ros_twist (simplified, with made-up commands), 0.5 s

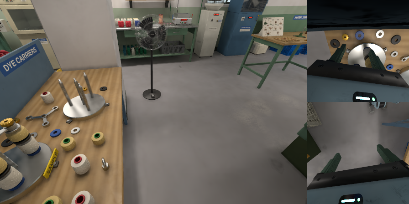R 277 -439 347, 0 0 -100, 0 100 0, 110. L 515 605 174, 2 8 -100, 96 -30 -1, 70. Base. Head -13 38. Camera 172 -20 577, 77 -18 -62, -23 -97 0

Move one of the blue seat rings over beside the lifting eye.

right_twist: {linear: {x: 0.000, y: 0.000, z: 0.000}, angular: {x: 0.00, y: 0.00, z: 0.00}}
right_gripper: {position: 0.110}
left_twist: {linear: {x: 0.010, y: 0.028, z: -0.083}, angular: {x: 0.00, y: 0.00, z: 0.02}}
left_gripper: {position: 0.074}
cmd_vel: {linear: {x: 0.000, y: 0.000}, angular: {z: 0.000}}
head: {pan: 0.00, tilt: 0.00}
